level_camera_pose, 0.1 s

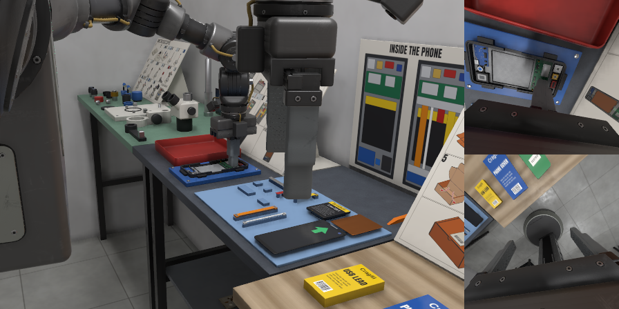R 49 126 386, 0 100 0, 4 0 -100, 110. L 7 378 1130, 0 100 1, 89 -1 46, 0. Base. Camera 1188, 0 30 95, 100 -1 0
R512532347500600500504500400110 L502595533500600501589499546000 B500500500

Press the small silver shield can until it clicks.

R513532347500600500504500400110 L502598533500600500589500546000
